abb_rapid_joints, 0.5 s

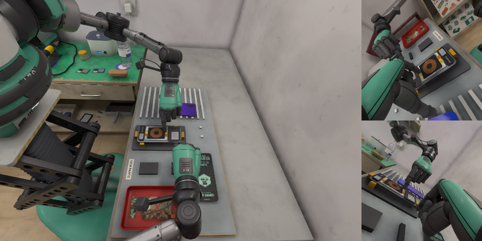R joints 35 33 -30 84 115 -70 -81, 486 -61 68, -1 64 -77, 1 77 64, 0, tips 21 44 80, 17 47 124, 6 44 74, -10 40 66, -22 39 60. L joints 58 49 -61 107 90 -66 -44, 440 86 64, 0 -1 -100, 0 100 -1, 60, tips 16 4 125, 15 -99 126, 6 -44 73, -9 -40 65, -22 -40 58. Torso joints 219. Base. Camera 457 -335 538, 6 65 -75, 100 -2 6
T_ROB_R: MoveAbsJ [34.8,33.1,-30.4,84.0,114.7,-70.0,-81.2], vmax, fine, tool0;
T_ROB_R: g_MoveTo 0.0;
T_ROB_R: Set_thumb [21.0,44.0,80.2];
T_ROB_R: Set_index [17.4,46.6,124.1];
T_ROB_R: Set_middle [6.0,43.5,74.2];
T_ROB_R: Set_ring [-10.1,39.9,66.3];
T_ROB_R: Set_little [-22.4,38.9,59.6];
T_ROB_L: MoveAbsJ [58.3,49.4,-60.7,107.1,90.0,-65.6,-44.5], vmax, fine, tool0;
T_ROB_L: g_MoveTo 59.8;
T_ROB_L: Set_thumb [15.6,3.5,124.8];
T_ROB_L: Set_index [15.3,-98.7,125.6];
T_ROB_L: Set_middle [6.2,-43.7,73.2];
T_ROB_L: Set_ring [-9.5,-40.0,65.1];
T_ROB_L: Set_little [-21.7,-39.9,57.7];
Set_torso [218.6];
Set_base [0.0,0.0,0.0];

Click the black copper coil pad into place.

T_ROB_R: MoveAbsJ [27.3,33.5,-35.7,100.4,107.9,-57.2,-73.7], vmax, fine, tool0;
T_ROB_R: Set_thumb [21.7,44.3,80.5];
T_ROB_R: Set_index [17.7,47.3,124.7];
T_ROB_R: Set_middle [6.3,43.4,74.0];
T_ROB_R: Set_ring [-10.2,40.0,66.4];
T_ROB_R: Set_little [-22.2,38.7,59.8];
T_ROB_L: MoveAbsJ [58.3,53.3,-57.1,95.1,98.9,-69.3,-60.1], vmax, fine, tool0;
T_ROB_L: g_MoveTo 60.1;
T_ROB_L: Set_thumb [15.2,3.8,125.0];
T_ROB_L: Set_index [15.3,-97.8,125.6];
T_ROB_L: Set_middle [6.2,-43.7,74.2];
T_ROB_L: Set_little [-20.7,-38.8,60.1];
Set_base [0.0,0.1,0.0];
